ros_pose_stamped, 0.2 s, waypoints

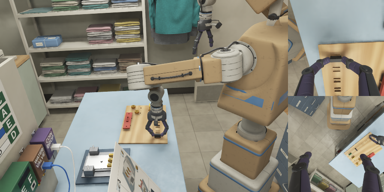R 343 -50 393, 0 0 -100, 0 100 0, 126, tips 0 -74 146, 0 74 147. L 337 299 33, 0 0 -100, 71 70 0, 27, tips 0 22 146, 0 -22 146. Base. Camera -311 919 780, 66 -56 -50, -67 -74 -5
right_pose: {position: {x: 0.3432, y: -0.0501, z: 0.3932}, orientation: {x: 0.000, y: -1.000, z: 0.001, w: 0.001}}
right_gripper: {position: 0.1261}
right_thumb: {thumb_x: 0.0000, thumb_y: -0.0744, thumb_z: 0.1461}
right_index: {index_x: 0.0000, index_y: 0.0736, index_z: 0.1467}
left_pose: {position: {x: 0.3374, y: 0.2992, z: 0.0330}, orientation: {x: -0.387, y: -0.922, z: 0.000, w: 0.001}}
left_gripper: {position: 0.0270}
left_thumb: {thumb_x: 0.0000, thumb_y: 0.0218, thumb_z: 0.1455}
left_index: {index_x: 0.0000, index_y: -0.0218, index_z: 0.1460}
base: {forward: 0.0000, left: 0.0000, turn_left: 0.000}

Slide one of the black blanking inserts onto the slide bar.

right_pose: {position: {x: 0.3432, y: -0.0499, z: 0.3932}, orientation: {x: 0.000, y: -1.000, z: 0.001, w: 0.001}}
left_pose: {position: {x: 0.3375, y: 0.2997, z: 0.0443}, orientation: {x: -0.387, y: -0.922, z: 0.000, w: 0.001}}
left_gripper: {position: 0.0120}
left_thumb: {thumb_x: 0.0000, thumb_y: 0.0093, thumb_z: 0.1408}
left_index: {index_x: 0.0000, index_y: -0.0034, index_z: 0.1394}
